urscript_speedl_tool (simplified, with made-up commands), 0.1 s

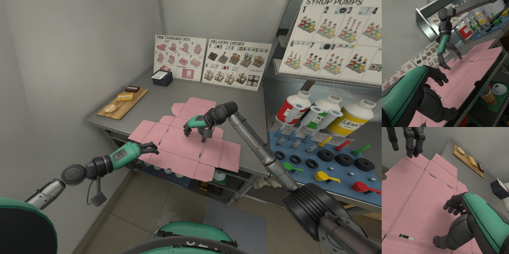R 18 466 368, 0 100 1, -87 -1 49, 64, tips 15 7 124, 21 86 125, 4 86 125, -12 87 122, -28 89 109. L -168 458 254, 40 85 34, -65 52 -55, 59, tips 15 -10 125, 24 -84 126, 6 -84 125, -10 -40 66, -22 -39 60. Base. Head 7 42. Camera 508, 0 73 68, 100 1 0

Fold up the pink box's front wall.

right: speedl(in_tool([0.001, 0.001, 0.066, 0.00, 0.00, 0.00]), a=5)
right: rq_move(85)
right: set_thumb([0.000, 0.000, 0.000])
right: set_index([0.000, 0.000, 0.000])
right: set_middle([0.000, 0.000, 0.000])
right: set_ring([0.000, 0.000, 0.000])
right: set_little([0.000, 0.000, 0.000])
left: speedl(in_tool([0.027, 0.038, 0.116, 0.24, 0.06, 0.07]), a=5)
left: rq_move(97)
left: set_thumb([0.000, 0.000, 0.000])
left: set_index([0.000, 0.000, 0.000])
left: set_middle([0.000, 0.000, 0.000])
left: set_ring([0.000, 0.000, 0.000])
left: set_little([0.000, 0.000, 0.000])
set_base([0.000, 0.000, 0.00])
set_head([0.00, 0.00])
